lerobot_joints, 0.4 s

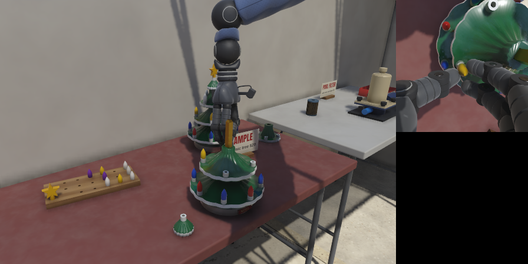R joints 89 84 -113 109 -68 3 36, 505 -600 906, -8 17 -98, 23 96 15, 3, tips 0 -14 175, 15 15 178, -15 10 176. Torso joints 838. Base. Camera 337 239 1268, 28 -89 -37, -95 -30 0
{"j1.pos": 89.4, "j2.pos": 84.2, "j3.pos": -112.9, "j4.pos": 108.8, "j5.pos": -68.1, "j6.pos": 3.2, "j7.pos": 36.0, "grip.pos": 2, "thumb_x.pos": 0.0, "thumb_y.pos": -13.8, "thumb_z.pos": 175.1, "index_x.pos": 15.2, "index_y.pos": 14.6, "index_z.pos": 177.7, "middle_x.pos": -15.2, "middle_y.pos": 9.6, "middle_z.pos": 175.5, "t1.pos": 838.2, "forward.pos": 0.0, "left.pos": 0.0, "turn_left.pos": 0.0}

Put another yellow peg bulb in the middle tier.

{"j1.pos": 89.1, "j2.pos": 84.0, "j3.pos": -113.0, "j4.pos": 108.6, "j5.pos": -67.6, "j6.pos": 3.1, "j7.pos": 36.0, "grip.pos": 0, "thumb_x.pos": 0.0, "thumb_y.pos": -9.0, "thumb_z.pos": 172.9, "index_x.pos": 15.2, "index_y.pos": 7.7, "index_z.pos": 175.3, "middle_x.pos": -15.2, "middle_y.pos": 10.3, "middle_z.pos": 175.6, "t1.pos": 838.2, "forward.pos": -0.1, "left.pos": 0.0, "turn_left.pos": 0.0}
